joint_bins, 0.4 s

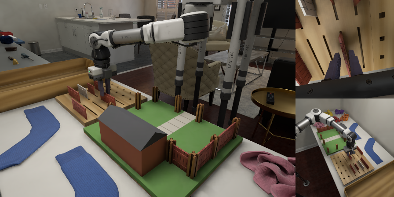R joints -32 95 98 106 87 81 22, 701 -169 68, 0 0 -100, -100 8 0, 20. Torso joints 602. Base. Camera 1141 483 406, -67 -60 -43, -67 74 0

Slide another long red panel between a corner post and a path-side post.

128 126 130 127 130 127 129 0 128 128 128 128
